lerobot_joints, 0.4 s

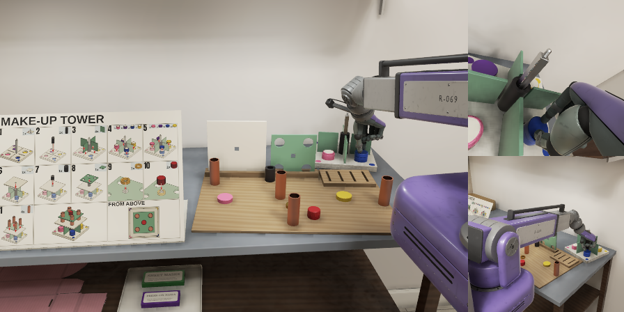R joints -4 78 127 -35 -59 68, 724 -36 64, 0 0 -100, 63 -78 0, 0, tips 15 34 122, 16 61 122, 7 36 87, -9 31 78, -18 32 70. Torso joints 695. Base. Camera -376 524 538, 91 -13 -39, -14 -99 -1
{"j1.pos": -3.9, "j2.pos": 77.6, "j3.pos": 127.1, "j4.pos": -35.1, "j5.pos": -59.4, "j6.pos": 68.4, "grip.pos": 0, "thumb_x.pos": 15.0, "thumb_y.pos": 34.0, "thumb_z.pos": 121.8, "index_x.pos": 15.9, "index_y.pos": 61.3, "index_z.pos": 122.1, "middle_x.pos": 6.5, "middle_y.pos": 35.9, "middle_z.pos": 86.5, "ring_x.pos": -8.7, "ring_y.pos": 31.2, "ring_z.pos": 78.2, "little_x.pos": -18.1, "little_y.pos": 31.8, "little_z.pos": 69.9, "t1.pos": 694.8, "forward.pos": 0.0, "left.pos": 0.0, "turn_left.pos": 0.0}

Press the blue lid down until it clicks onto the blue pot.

{"j1.pos": -3.9, "j2.pos": 76.6, "j3.pos": 129.6, "j4.pos": -35.5, "j5.pos": -58.6, "j6.pos": 69.1, "grip.pos": 0, "thumb_x.pos": 14.9, "thumb_y.pos": 34.7, "thumb_z.pos": 121.7, "index_x.pos": 15.4, "index_y.pos": 63.9, "index_z.pos": 122.0, "middle_x.pos": 6.5, "middle_y.pos": 36.0, "middle_z.pos": 86.8, "ring_x.pos": -8.8, "ring_y.pos": 31.3, "ring_z.pos": 76.6, "little_x.pos": -17.4, "little_y.pos": 32.1, "little_z.pos": 70.5, "t1.pos": 694.5, "forward.pos": 0.0, "left.pos": 0.0, "turn_left.pos": 0.0}
